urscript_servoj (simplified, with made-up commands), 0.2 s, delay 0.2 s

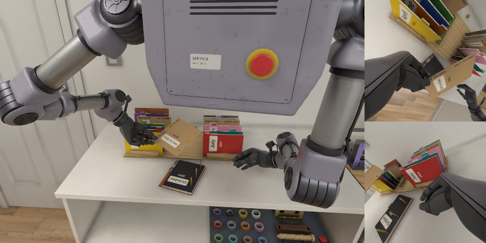R joints -12 -5 93 59 -59 -6, 352 -32 82, -19 86 -47, 98 14 -15, 4, tips 15 37 125, 21 57 125, 5 57 125, -12 57 122, -30 58 110. L joints -33 53 118 79 -53 84, 295 295 187, 0 -96 -30, -35 -28 89, 0, tips 15 -43 124, 21 -54 125, 5 -52 125, -12 -42 56, -28 -40 51. Torso joints 713. Base. Camera -479 -27 690, 86 23 -46, 25 -97 -2
right: servoj([-0.2155, -0.0841, 1.6166, 1.0238, -1.0381, -0.1017])
right: rq_move(243)
right: set_thumb([0.015, 0.037, 0.125])
right: set_index([0.021, 0.057, 0.125])
right: set_middle([0.005, 0.057, 0.125])
right: set_ring([-0.012, 0.057, 0.122])
right: set_little([-0.030, 0.058, 0.110])
left: servoj([-0.5726, 0.9216, 2.0581, 1.3864, -0.9276, 1.4675])
left: rq_move(255)
left: set_thumb([0.015, -0.043, 0.124])
left: set_index([0.021, -0.054, 0.125])
left: set_middle([0.005, -0.052, 0.125])
left: set_ring([-0.012, -0.042, 0.056])
left: set_little([-0.028, -0.040, 0.051])
set_torso([0.713])
set_base([0.000, 0.000, 0.0000])

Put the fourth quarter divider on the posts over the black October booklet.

right: servoj([-0.2148, -0.0846, 1.6156, 1.0247, -1.0371, -0.1026])
right: set_middle([0.005, 0.056, 0.125])
right: set_little([-0.031, 0.058, 0.110])
left: servoj([-0.5804, 0.7010, 1.9198, 1.4552, -1.0110, 1.4321])
left: set_thumb([0.020, -0.076, 0.105])
left: set_index([0.019, -0.035, 0.116])
left: set_middle([0.005, -0.035, 0.115])
left: set_ring([-0.011, -0.041, 0.057])
left: set_little([-0.027, -0.040, 0.051])
set_base([0.000, 0.000, -0.0001])
